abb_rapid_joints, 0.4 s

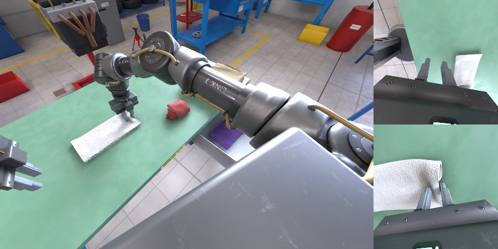R joints 94 -11 -129 44 -57 34 -45, 637 -12 817, -3 10 -99, 32 -94 -11, 23. L joints 132 35 -120 137 -63 21 -83, 386 241 1001, 0 0 -100, 100 0 0, 28. Torso joints 678. Base. Head -30 54. Camera 112 -36 1364, 51 -30 -81, -50 -87 0
T_ROB_R: MoveAbsJ [93.7,-11.0,-129.0,44.0,-57.4,34.4,-44.8], vmax, fine, tool0;
T_ROB_R: g_MoveTo 23.3;
T_ROB_L: MoveAbsJ [132.5,35.2,-120.5,136.8,-62.8,20.5,-83.0], vmax, fine, tool0;
T_ROB_L: g_MoveTo 27.9;
Set_torso [677.6];
Set_base [0.0,0.0,0.0];
Set_head [-30.1,54.0];

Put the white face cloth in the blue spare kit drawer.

T_ROB_R: MoveAbsJ [93.3,-11.7,-129.5,43.2,-57.4,34.8,-44.8], vmax, fine, tool0;
T_ROB_R: g_MoveTo 9.9;
T_ROB_L: MoveAbsJ [132.4,35.2,-120.5,136.6,-62.8,20.6,-83.1], vmax, fine, tool0;
